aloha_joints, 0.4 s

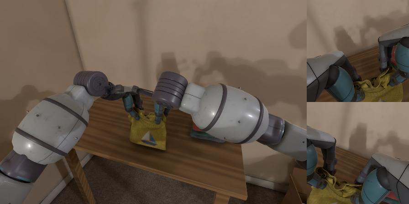R joints 111 -3 -68 91 25 -100 91, 774 310 181, 19 24 -95, 97 -21 14, 6, tips 21 30 153, 29 56 153, 6 57 153. L joints 79 63 -21 101 80 -69 14, 790 406 183, 8 -30 -95, -97 21 -15, 5, tips 22 -33 153, 30 -58 153, 6 -58 154. Torso joints 262. Base. Camera 220 238 551, 87 15 -48, 15 -99 -5
[1.381, 1.098, -0.363, 1.763, 1.392, -1.204, 0.244, 0.04, 0.022, -0.033, 0.153, 0.030, -0.058, 0.153, 0.006, -0.058, 0.154, 1.945, -0.058, -1.192, 1.583, 0.443, -1.737, 1.584, 0.05, 0.021, 0.030, 0.153, 0.029, 0.056, 0.153, 0.006, 0.057, 0.153, 0.262, 0.000, 0.000, 0.000]

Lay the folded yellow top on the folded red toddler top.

[1.634, 0.979, -0.491, 1.617, 1.358, -1.472, 0.276, 0.00, 0.023, -0.051, 0.148, 0.029, -0.050, 0.150, 0.007, -0.055, 0.152, 2.070, -0.028, -1.185, 1.469, 0.728, -1.690, 1.585, 0.00, 0.022, 0.044, 0.150, 0.029, 0.050, 0.150, 0.006, 0.056, 0.152, 0.261, 0.000, 0.000, 0.000]
